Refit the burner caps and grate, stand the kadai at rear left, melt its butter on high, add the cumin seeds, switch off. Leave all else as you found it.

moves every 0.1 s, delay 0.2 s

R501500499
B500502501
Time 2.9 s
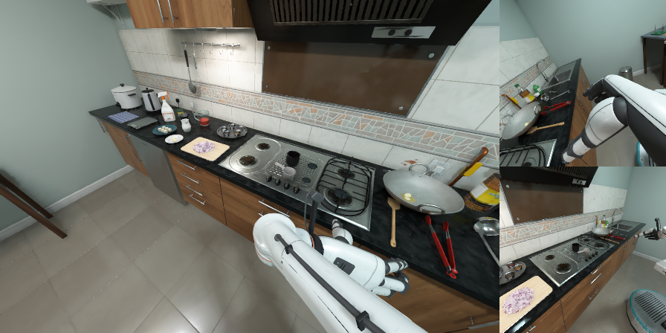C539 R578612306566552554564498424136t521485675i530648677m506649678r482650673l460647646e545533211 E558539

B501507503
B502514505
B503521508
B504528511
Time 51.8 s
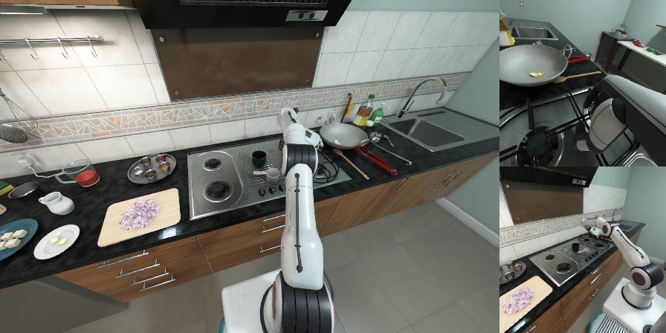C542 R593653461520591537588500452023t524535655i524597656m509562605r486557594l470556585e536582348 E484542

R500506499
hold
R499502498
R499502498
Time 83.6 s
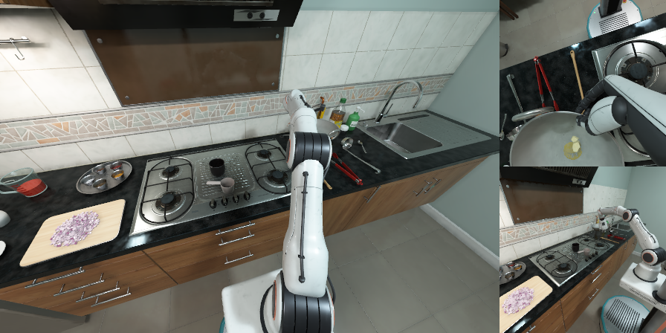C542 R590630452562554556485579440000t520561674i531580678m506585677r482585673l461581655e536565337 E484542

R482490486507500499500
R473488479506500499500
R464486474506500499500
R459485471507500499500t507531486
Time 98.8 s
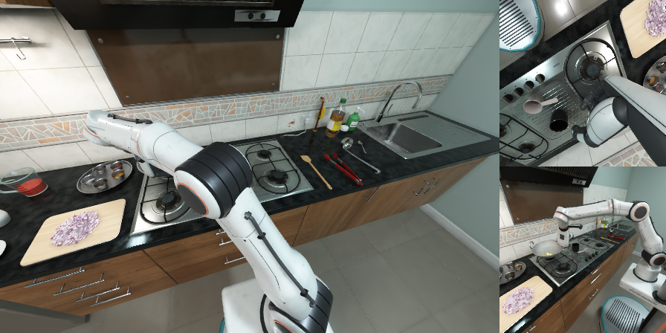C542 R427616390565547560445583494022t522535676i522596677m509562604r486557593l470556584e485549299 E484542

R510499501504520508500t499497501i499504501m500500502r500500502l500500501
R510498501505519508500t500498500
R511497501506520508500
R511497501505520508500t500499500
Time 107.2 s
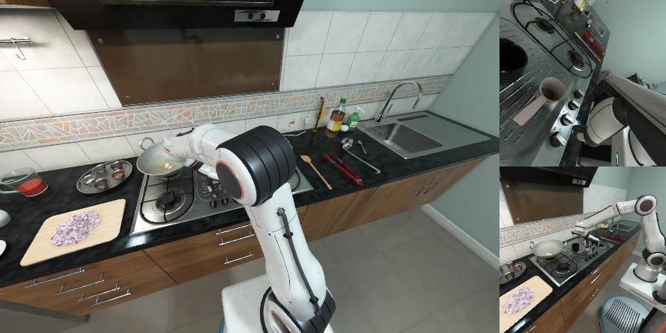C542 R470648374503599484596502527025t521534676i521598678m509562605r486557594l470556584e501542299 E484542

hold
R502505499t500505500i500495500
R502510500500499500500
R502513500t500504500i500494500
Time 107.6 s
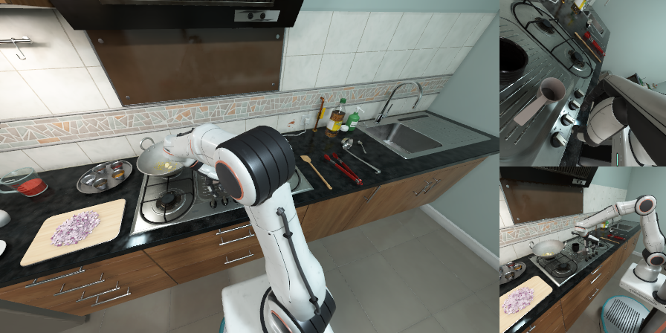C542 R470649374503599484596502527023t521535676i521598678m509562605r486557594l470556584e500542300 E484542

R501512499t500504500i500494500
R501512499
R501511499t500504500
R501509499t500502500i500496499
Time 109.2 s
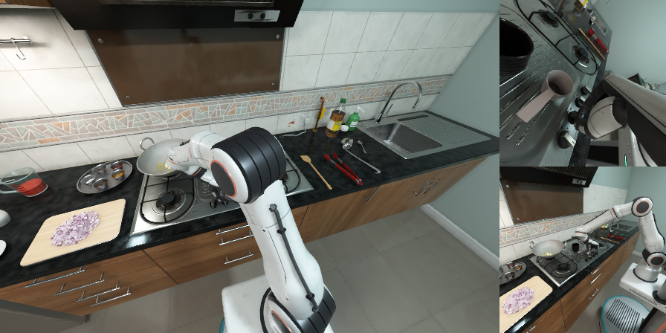C542 R470658374503599484596502528000t521551677i522582679m509562605r486557594l469556585e498544302 E484542

Rt501509497i502488496m500500496r500500497l501500497
Rt502516494i503481494m500499495r500500496l501501496
Rt502518494i503481494m500500495r500500496
Rm500500495r500500496l501501496
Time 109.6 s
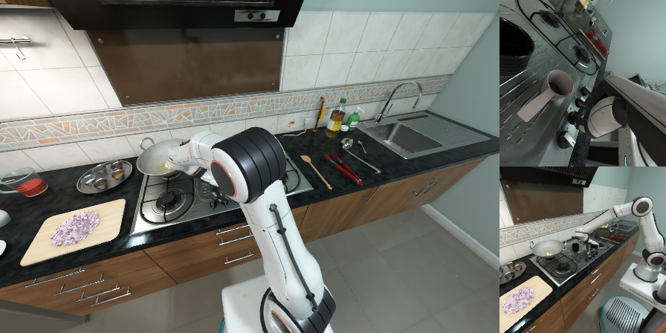C542 R470658374503599484596502528000t521552676i523580678m509562602r486557591l470556582e498544302 E484542

Rm500500495r500500496
Rm500500496r500501496l501501497
Rm500500496r500501496l500501497
Rm500500496r500501496l500501497
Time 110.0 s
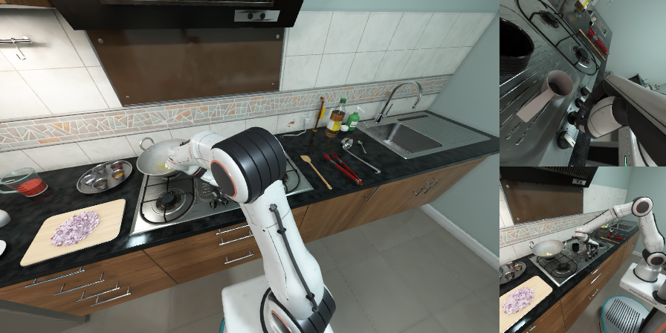C542 R471658374503599484596501528000t521552676i523579678m509562596r486558586l470558577e498544302 E484542

R500500499500497501500m500500496r499501496l500501497
R499500499500492501500m500501496r499501497l500501497
R499499499500488501500
R500499499500486501500i503482493m500502498r500502498
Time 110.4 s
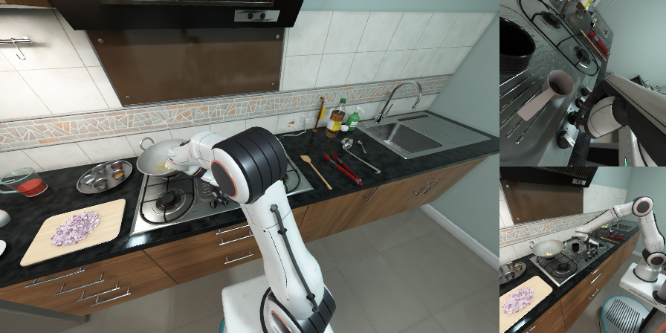C542 R470658374504599484593502536000t522552676i523580678m509563591r486559581l469559573e499543301 E484542

R500500499501484501500
R500500499501484501500
R499500499500484501500
R499500500500483501500
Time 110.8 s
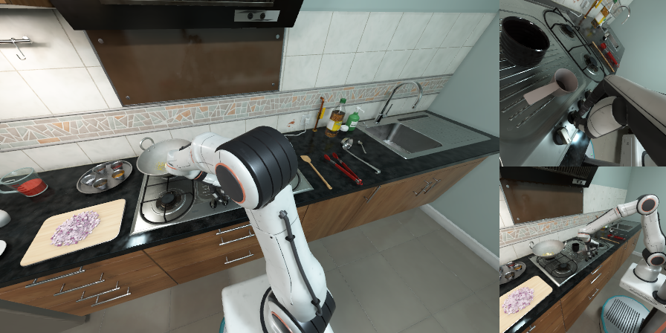C542 R470658373507599486583502555000t524552676i523580678m509564589r486560580l469559573e502541296 E484542

R500500500501483501500t498516494r499501499
R499500500501483501500
R499500500500483501500
R499500500500483501500
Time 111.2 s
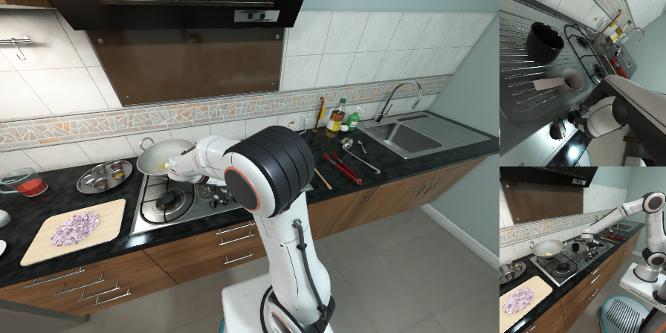C542 R470658373510599488567503574000t524553676i523581679m509564589r485561580l469559573e506538292 E484542

R499500500501484501500
R499500499501483501500t497516495
R499500499500483501500
R499500499500484501500
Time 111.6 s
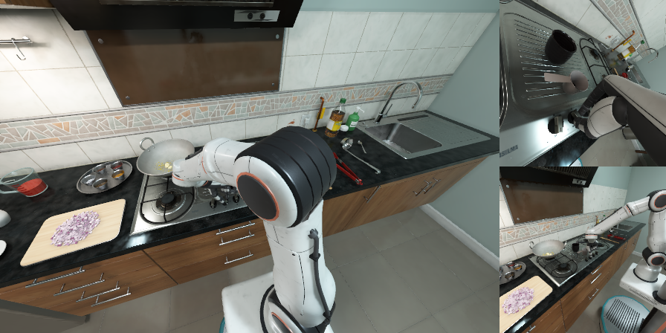C542 R470658374512599491550502587000t524553676i523581679m509564589r485561580l469559573e510536287 E484542

R499500499500484502500
R499500499500483502500
R499500498500483501500
R499500498500484501500
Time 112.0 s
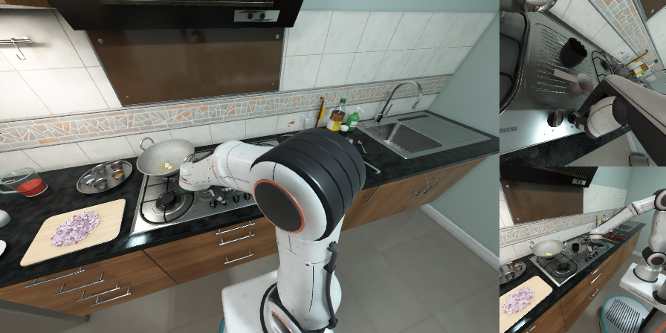C542 R470658374513599494525503597000t523553676i523581679m509564589r485561580l469559573e515534282 E484542

R499500498500484501500
R498500498500483501500
R499500498500483502500
R499500498500484502500
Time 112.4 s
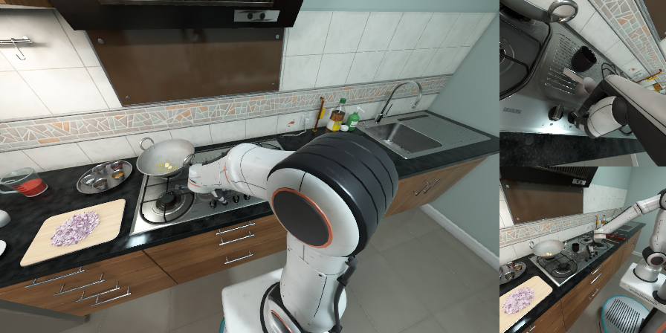C542 R470658374514599497505503600000t522554676i522581679m509564589r485561580l469559573e519533278 E484542

R499500497500484501500
R498500497500483501500
R499500497499483501500
R499500497499484501500t499514495i504479492
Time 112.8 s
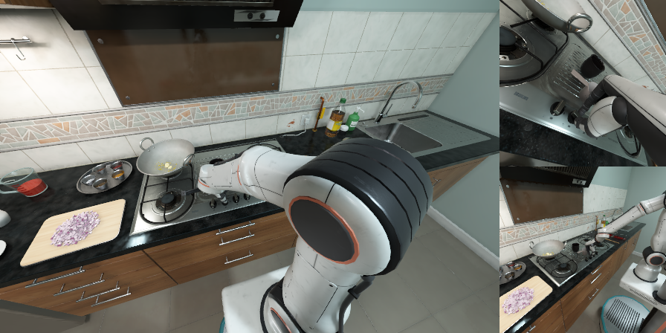C542 R470658374513599501480502598000t522554676i522582679m509564589r485561580l469559573e523533275 E484542

R499501497499487502500
R499501496500490502500
R499501496500494501500
hold
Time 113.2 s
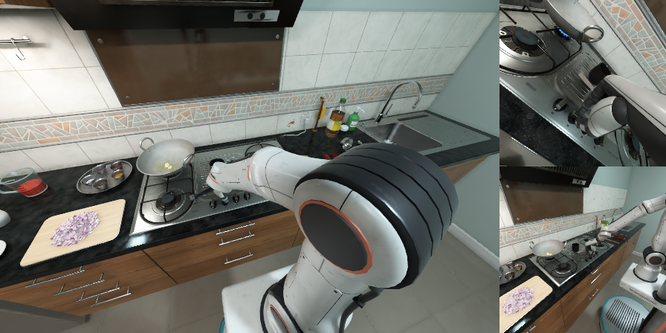C542 R470658374512599503462502593000t520555676i523582679m509564589r485561580l469559573e525533273 E484542

hold
R499501497499503500500
R499501497499505500500t501510497i503484495
R499501497500504500500t500503499i501494498
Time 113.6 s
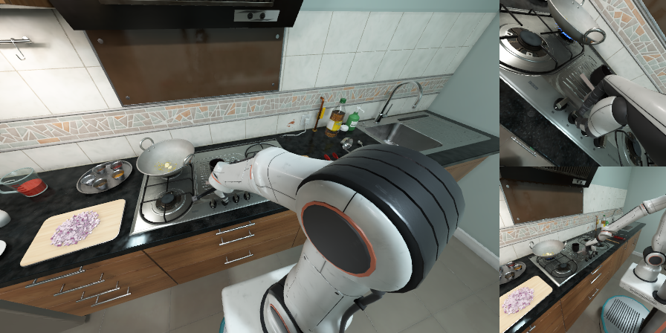C542 R470658374512599503463502593000t520554676i523582679m509564589r485561580l469559573e525533273 E484542

Rt500499500i500501500
Rt500499500
Rt501498500i500501500
Rt501497500i500501500
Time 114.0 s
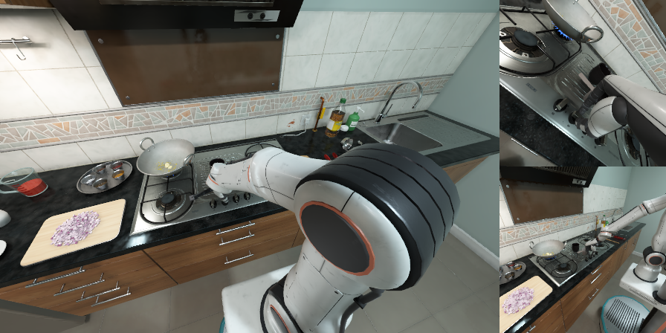C542 R470658374512599503465502594000t520553676i522584679m509564589r485561580l469559573e525533273 E484542

Rt500494500i499505499m500499502r500499502l500499502
R501500499t500494501m500501505r501496504l500500504
Rt501496501i499503499m500499507r500498508l501497507
Rt501498501i500500499m499498511r500499505l501499504
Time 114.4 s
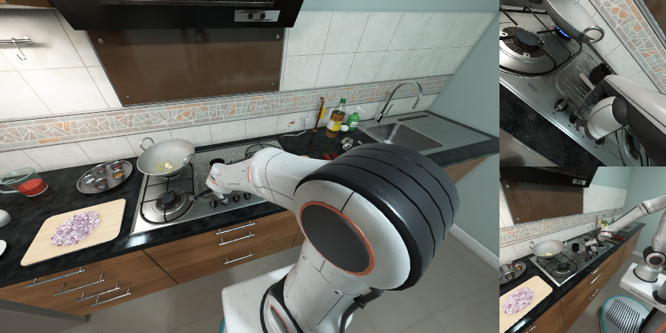C542 R470658373512599502465502594007t520548676i522589678m509564592r486559582l469559575e525533273 E484542

R501498500t501496500i500501500r500500503l501497505
R501490500t501491500i500506500m499501504r500500503l501498504
R501481500t500489500i499509500m500500503l501498504
R501469500r500500503l501500503
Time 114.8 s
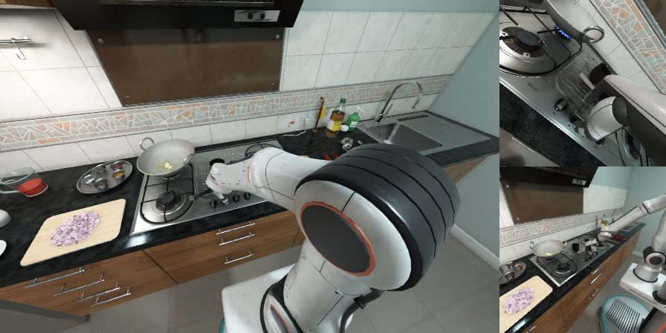C542 R470657373512599502465502594014t521542677i522592678m509562602r486557588l470555582e526533272 E484542

R501464500r500500503
R501471500m500500501r500500503
R500483501m500500501
R500493501
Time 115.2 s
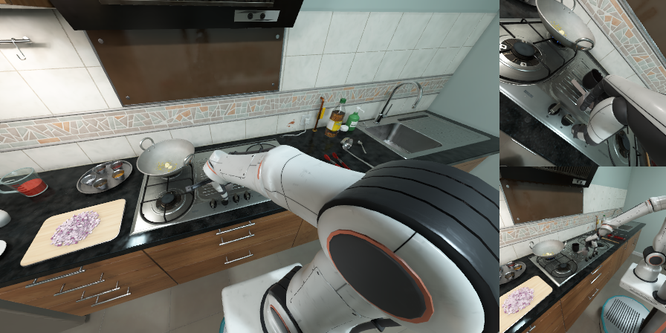C542 R470643374512599503465501594025t521534677i521599678m509562605r486557593l470555585e530533266 E484542

R501498500499500500500r500500501
hold
hold
hold
